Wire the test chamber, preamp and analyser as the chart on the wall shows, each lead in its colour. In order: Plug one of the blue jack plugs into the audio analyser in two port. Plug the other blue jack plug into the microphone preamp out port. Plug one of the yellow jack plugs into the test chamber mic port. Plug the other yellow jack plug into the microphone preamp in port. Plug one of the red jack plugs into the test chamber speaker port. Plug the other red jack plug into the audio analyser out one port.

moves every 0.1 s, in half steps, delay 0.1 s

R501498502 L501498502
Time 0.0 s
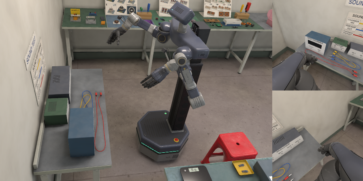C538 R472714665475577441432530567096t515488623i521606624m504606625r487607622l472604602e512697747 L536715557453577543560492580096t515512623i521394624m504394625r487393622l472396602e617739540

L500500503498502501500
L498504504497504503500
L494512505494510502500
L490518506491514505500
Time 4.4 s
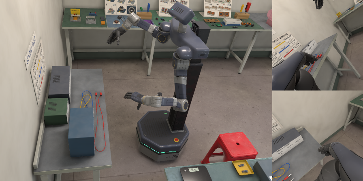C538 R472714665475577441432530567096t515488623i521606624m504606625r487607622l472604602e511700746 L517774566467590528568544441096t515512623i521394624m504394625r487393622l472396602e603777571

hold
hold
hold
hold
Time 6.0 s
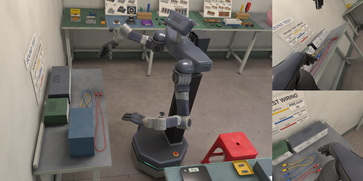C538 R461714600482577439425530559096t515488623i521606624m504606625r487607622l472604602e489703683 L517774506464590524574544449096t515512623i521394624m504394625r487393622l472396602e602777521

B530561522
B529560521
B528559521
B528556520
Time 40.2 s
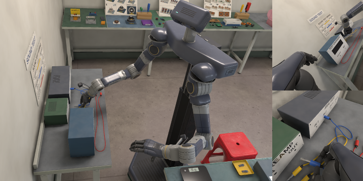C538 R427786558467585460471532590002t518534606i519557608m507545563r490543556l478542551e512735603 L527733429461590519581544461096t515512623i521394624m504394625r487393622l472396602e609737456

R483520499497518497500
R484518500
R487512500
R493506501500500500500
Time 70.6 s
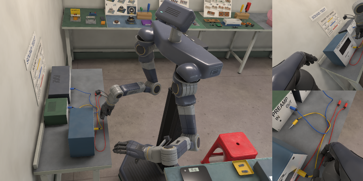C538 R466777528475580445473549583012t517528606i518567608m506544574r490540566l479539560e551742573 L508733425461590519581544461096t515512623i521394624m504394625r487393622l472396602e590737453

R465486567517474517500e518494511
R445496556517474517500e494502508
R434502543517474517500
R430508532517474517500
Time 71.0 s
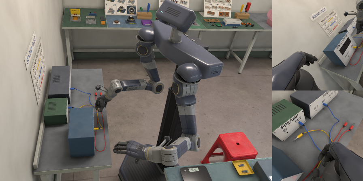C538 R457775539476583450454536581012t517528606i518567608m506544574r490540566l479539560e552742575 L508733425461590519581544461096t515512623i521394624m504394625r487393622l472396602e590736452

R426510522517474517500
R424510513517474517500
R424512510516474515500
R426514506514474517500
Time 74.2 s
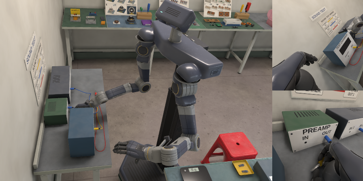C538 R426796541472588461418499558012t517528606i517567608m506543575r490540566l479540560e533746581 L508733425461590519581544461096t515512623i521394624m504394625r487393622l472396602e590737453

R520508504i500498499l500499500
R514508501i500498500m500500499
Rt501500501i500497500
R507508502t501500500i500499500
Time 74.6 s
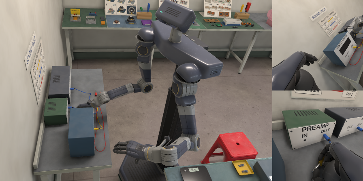C538 R428796541472588461418499558012t517528606i517567608m506544575r490540566l479539560e535746581 L508733425461590519581544461096t515512623i521394624m504394625r487393622l472396602e590737453

Rt501503499i501497499m500500498r500500499l500500499
R507506502499500498500t501505498i501495498m500500497r500500497l501500497
R506496500500496500500m500500497
R504484502500490500500m500500497r500500497l501501497
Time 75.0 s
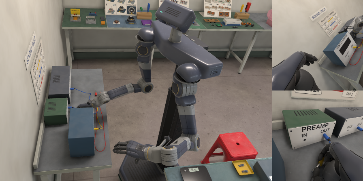C538 R429796541472588461418499557007t518532605i518564606m506544572r490540564l479539557e536746580 L508733425461590519581544461096t515512623i521394624m504394625r487393622l472396602e590737453

R501478507500482497500m500500497r500500497l501501497
R499478514502474499500t499495502i499503502m500500502r500500502l500500502
R497484515503468500500m500500504r500501503l500500502
R498492513502478499500
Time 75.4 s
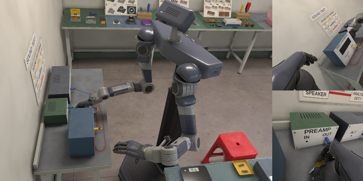C538 R429792543481589458409500540009t518530606i518565607m506543572r490540564l479539557e538745579 L508733425461590519581544461096t515512623i521394624m504394625r487393622l472396602e590737453

Rr500500502l500500502
hold
hold
R500500503500492500500
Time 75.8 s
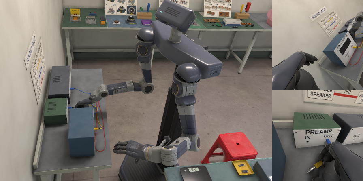C538 R429792544483589457407500537012t517528606i517566608m506544574r490540566l479539559e538745579 L508733425461590519581544461096t515512623i521394624m504394625r487393622l472396602e590737453

R497502505502480499500
R494504508502474499500
R492504509503470500500
R494506508503468500500
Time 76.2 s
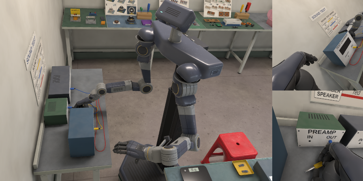C538 R428793544490589456403500523012t517528606i517566608m506544574r490540566l479539559e536746580 L508733425461590519581544461096t515512623i521394624m504394625r487393622l472396602e590737453

R494506508503468500500
R495506507503470500500
R495504504503474500500
R498508504501480502500
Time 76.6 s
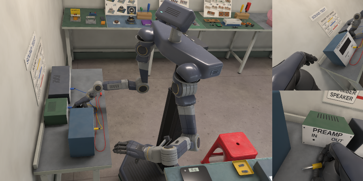C538 R427794546501591458400500497012t517528606i517566608m506544574r490540566l479539559e529746581 L508733425461590519581544461096t515512623i521394624m504394625r487393622l472396602e590737453

R502512506500486500500
R508512509500484500500
R512510511500476500500r500501500
R515508511500468500500
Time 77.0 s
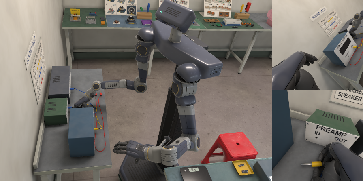C538 R428796547507591458402500482012t517528606i517566608m506544574r490540566l479539559e527746582 L508733425461590519581544461096t515512623i521394624m504394625r487393622l472396602e590737453

R515506511500464500500
R513504512500464500500r499500500
R512502511499466498500
R508504509499474498500
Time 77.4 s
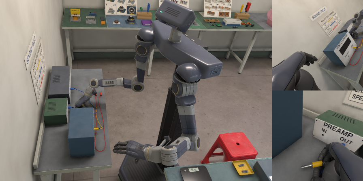C538 R431797549516591461409499460012t517528606i517566608m506544574r490541566l479539559e523746584 L508733425461590519581544461096t515512623i521394624m504394625r487393622l472396602e590737453

R505506506500482500500
hold
hold
Ri500499499r501500500
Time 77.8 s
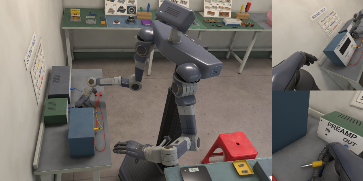C538 R432798550521591463414499450011t518529606i517566608m506544574r489540566l479539559e519746586 L508733425461590519581544461096t515512623i521394624m504394625r487393622l472396602e590737453

hold
Rt499498501
hold
Rt498498501
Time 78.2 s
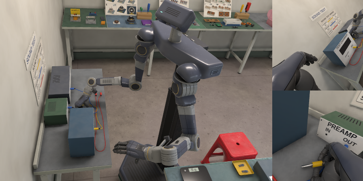C538 R432798550521591463414499450011t518529606i517566607m506544574r490540566l479539559e519746586 L508733425461590519581544461096t515512623i521394624m504394625r487393622l472396602e590737453

Rt499499501i500501500
Rt499503500
R503504500t500504500
hold
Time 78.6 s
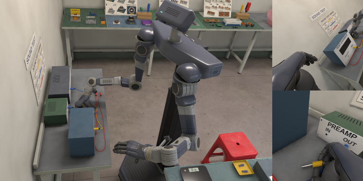C538 R432798550521591463414499450010t518530606i517567607m506544574r490540566l479539559e519746586 L508733425461590519581544461096t515512623i521394624m504394625r487393622l472396602e590737453

hold
Rt499503500
Rt499499500
Rt499501499i500497499m500500499r500500499l500500499
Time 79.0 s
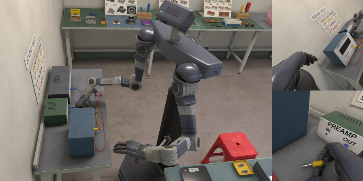C538 R432798550521591463414500450009t518531607i517567607m506544574r490540566l479539559e519746586 L508733425461590519581544461096t515512623i521394624m504394625r487393622l472396602e590737453

R502504499500500500500t500505497i501494498m500500497r500500497l500500497
Rt500509496i501491496l501500497
Ri501492497m500500497r500500497
R500502500500500500500t500508497m500500497r500500497l501501498
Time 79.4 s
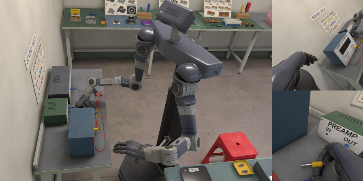C538 R432798550521591464414500449003t518533605i518561605m506544571r491540563l479539557e519746586 L508733425461590519581544461096t515512623i521394624m504394625r487393622l472396602e590737453

Rt500507498m500500497l500500498
Rt500507498i500496500m500500497r499500497l500500498
Rt500507497i501495499m500500497r499500497l500500498
Rt500508497i501494499m500500497l500501498
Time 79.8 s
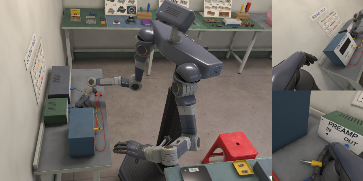C538 R432798550522591464414500449002t519535605i518560606m506544567r490540560l479539554e519746586 L508733425461590519581544461096t515512623i521394624m504394625r487393622l472396602e590737453

Rm500500497r500501497l500501498
R500500500t500508497i501493498m500500497l500501498
Rt500509496m500501498r500501498
R500498500500504500500i501493497m500501498r500501498l500501499
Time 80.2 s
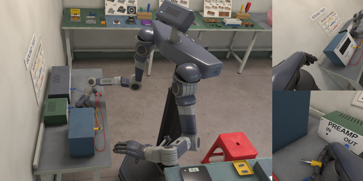C538 R432798550522591464414500449001t519535606i518560607m506544564r490541557l478541552e519746586 L508733425461590519581544461096t515512623i521394624m504394625r487393622l472396602e590737453

R503496500500510500500
R506494498500520500500t500507497i501495498r500501499l500501499
R507494496500528500500t500504498i501497499r500501499
R509496495500532500500
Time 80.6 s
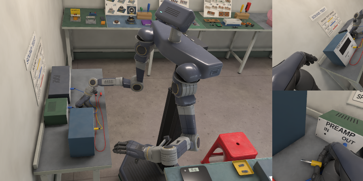C538 R432797550518591462409500459001t518536606i518560607m506545563r490542556l478542551e522746584 L508733425461590519581544461096t515512623i521394624m504394625r487393622l472396602e590737453

R509498495500534500500i500497499m500500501r500501500l500500501
R509500495500536500500t500504498
R509502495501536502500
R507502496500532503500
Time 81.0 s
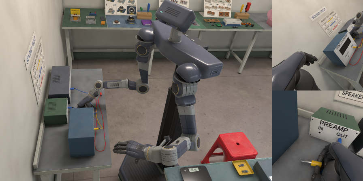C538 R434797548507591459401501484002t518535606i518560607m506545563r490543556l478542551e531746580 L508733425461590519581544461096t515512623i521394624m504394625r487393622l472396602e590737453

R507502496498528501500
R506502498500520500500
R503502500500512500500
R501502502500506500500
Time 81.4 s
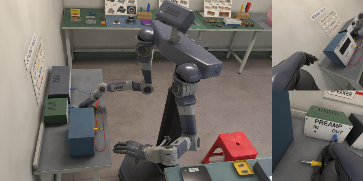C538 R434798547499591458400500503002t518535606i518560607m506545563r490543556l478542552e538745578 L508733425461590519581544461096t515512623i521394624m504394625r487393622l472396602e590737453

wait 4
Rr500500501
Rt500501499i500499499m500499503r500499502l501500501
Rt500496500i500503500m500500506r500498506l501498505
Rt499493502i499504500m500498508l501497507
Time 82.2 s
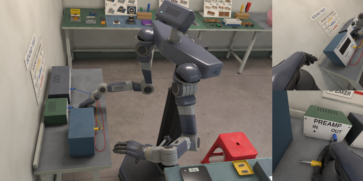C538 R434798547498591458400500504002t518535606i518561607m506544565r490542558l478542552e539745577 L508733425461590519581544461096t515512623i521394624m504394625r487393622l472396602e590737453

Rt499493501i499504501m500499508l500499504
Rt499494501m500500505r500500502l500500502
R501500502500498500500m500500502r500500502l500500502
R501502502500494500500m500501501
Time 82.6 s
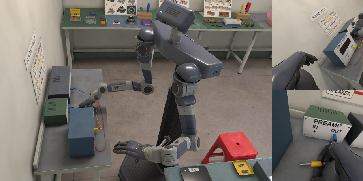C538 R434798547498591458400500504010t518529606i517565608m506543573r490541563l478540557e539745577 L508733425461590519581544461096t515512623i521394624m504394625r487393622l472396602e590737453

R500502503500488500500r500500502
R500502503500482500500
R497502503500480500500r500499501
R497504503499482498500r500499501
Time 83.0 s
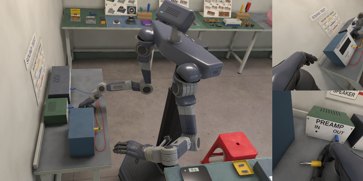C538 R434798547502591458400500494012t518527606i517565608m506544574r490541565l478539559e535746579 L508733425461590519581544461096t515512623i521394624m504394625r487393622l472396602e590737453

R498504504499486498500
R500504503500492500500t498501500
hold
hold
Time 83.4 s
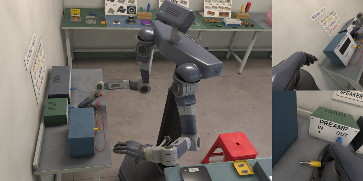C538 R434798547506591458401500486012t518527606i518565607m506544574r490540566l478539559e533746579 L508733425461590519581544461096t515512623i521394624m504394625r487393622l472396602e590737453

R500500503498488501500t498501500
R497500503498474501500
R494500502500468500500t498501501
R497502503500468500500
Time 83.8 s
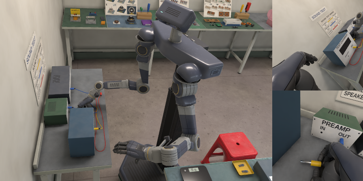C538 R434798547510591459403500476011t517528606i517565608m506544574r490540566l478539559e531746580 L508733425461590519581544461096t515512623i521394624m504394625r487393622l472396602e590737453

R497504503500474500500
R497506503500480500500
hold
R500506503
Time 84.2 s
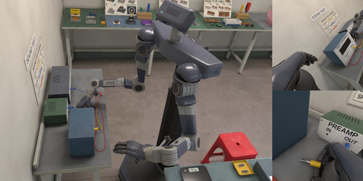C538 R434798547518591462410500456010t518529607i517565608m506544574r490540566l478539559e523746583 L508733425461590519581544461096t515512623i521394624m504394625r487393622l472396602e590737453

hold
hold
Rt499504500i501496500
Ri500495500
hold
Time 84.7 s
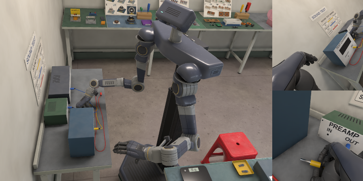C538 R434798548518591462410500456007t518530606i518562608m506544574r490540566l478539559e523746583 L508733425461590519581544461096t515512623i521394624m504394625r487393622l472396602e590737452

Rt499503500i500495500
Ri500495500
Rt499503500
Rt499500499i500498499
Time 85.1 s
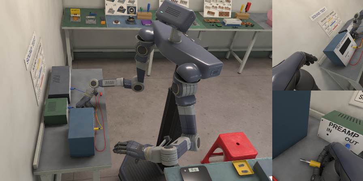C538 R433798548518591462410500456004t518532607i518559608m506544574r490540566l478539559e523746583 L508733425461590519581544461096t515512623i521394624m504394625r487393622l472396602e590737452

Rt500505498i501495498m500500498r500500499l501500499
Rt500508496i502492496m500500497r500500497l501500497
Rt500509496i502491496m500500497
Rt500509496m500500497r500500497
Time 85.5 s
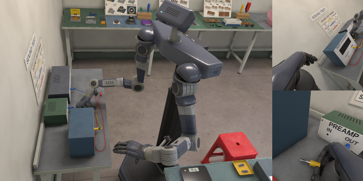C538 R433798548518591462410500456002t519534606i519557607m506544571r490540563l479539557e523746583 L508733425461590519581544461096t515512623i521394624m504394625r487393622l472396602e590737453

Ri501491496m500500497r500500497l501500498
Rm500500497l501500498
Rm500500497r500500497l500500498
Rt500509496m500500497r500500497l500500498
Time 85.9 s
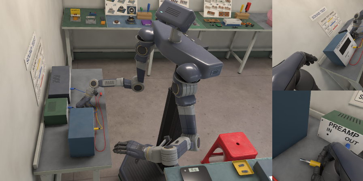C538 R433798548518591462410500456001t518534606i519557607m506544568r491540561l480539555e523746583 L508733425461590519581544461096t515512623i521394624m504394625r487393622l472396602e590737453

hold
R501502502m500500497r499501498l500501498
R501498502
R501492502
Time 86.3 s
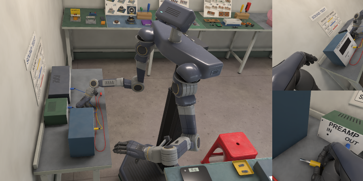C538 R433798548518591462410500456001t518534606i519557608m506544565r490541558l479540553e523746583 L508733425461590519581544461096t515512623i521394624m504394625r487393622l472396602e590737453

R503484500t500508496m500501498r500501498l500501499
R504478502t500505498i501494498
R501472502t500504498i501495498r500501499l500501499
R500472503500498500500r500502500
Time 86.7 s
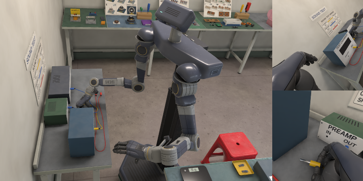C538 R434794548518591462410500456002t518534606i519558608m506545563r490541556l478541552e524746583 L508733425461590519581544461096t515512623i521394624m504394625r487393622l472396602e590737453

R500476503m500500501
R501480502
hold
hold
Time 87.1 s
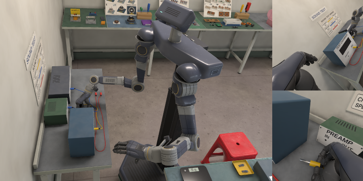C538 R434789548519591462410500455002t518534606i519558608m506545564r490543557l478542551e523746583 L508733425461590519581544461096t515512623i521394624m504394625r487393622l472396602e590737453

hold
R498496501499506498500t500507497i501492496
R498494501497514497500t500509496i501490495
R501494502498520494500
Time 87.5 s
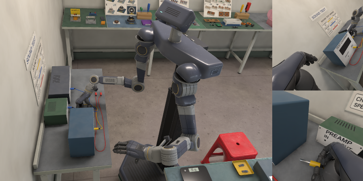C538 R433789548518590461408501460002t518534606i518557608m506545564r490543557l478542551e524746583 L508733425461590519581544461096t515512623i521394624m504394625r487393622l472396602e590737453

R503492500496524493500t501509496m500500499
R503490500495528491500r500500499
R501490502496532490500
R500488500496534490500
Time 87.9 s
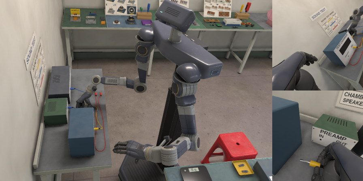C538 R433787547516588455403506477002t518534606i518557608m506545563r490543556l478542551e527746582 L508733425461590519581544461096t515512623i521394624m504394625r487393622l472396602e590737453

R502488499494534490500
R502490499495532488500
R500492497496532490500
R500490497496534490500
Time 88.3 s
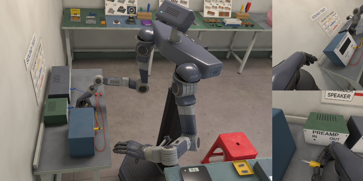C538 R433785546510585448401515506002t518534606i518557608m506545563r490543556l478542551e531746580 L508733425461590519581544461096t515512623i521394624m504394625r487393622l472396602e590737453

R503490497495534488500
R502490496495534488500
R500492494496534490500
R500492494496534490500
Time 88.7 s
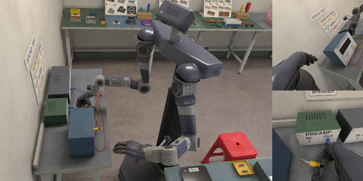C538 R433783545502583444408523531002t518534606i518557608m507545563r490543556l478542551e533746580 L508733425461590519581544461096t515512623i521394624m504394625r487393622l472396602e590737453

R500494494495534488500
R499494493494534490500
R501496492495534491500
R499498493496534490500
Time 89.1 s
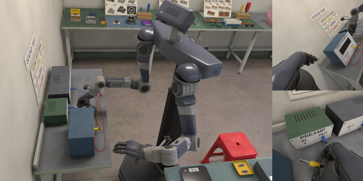C538 R432782543494581442421532553002t518534606i518557608m506545563r490543556l478542551e532746581 L508733425461590519581544461096t515512623i521394624m504394625r487393622l472396602e590737453

R498500491495532488500
R499502493495534488500
R499504493495534488500
R499506493495534488500
